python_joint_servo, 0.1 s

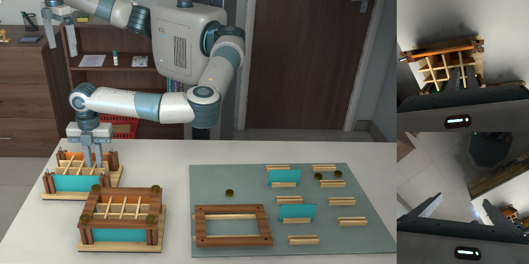R joints 119 54 -88 121 -62 102 -110, 453 -271 310, 0 0 -100, 0 100 0, 128. L joints 83 29 -84 90 -97 93 -81, 659 143 57, 1 0 -100, -62 79 0, 18. Torso joints 594. Base. Camera 1204 1005 801, -66 -53 -52, -63 77 1
right.servo_j([2.082, 0.946, -1.544, 2.117, -1.079, 1.783, -1.913])
right.gripper.move(0.128)
left.servo_j([1.447, 0.508, -1.459, 1.572, -1.695, 1.618, -1.420])
left.gripper.move(0.018)
torso.move(0.594)
base.move(0.000, 0.000, 0.000)

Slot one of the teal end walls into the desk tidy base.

left.servo_j([1.516, 0.539, -1.422, 1.614, -1.625, 1.690, -1.394])
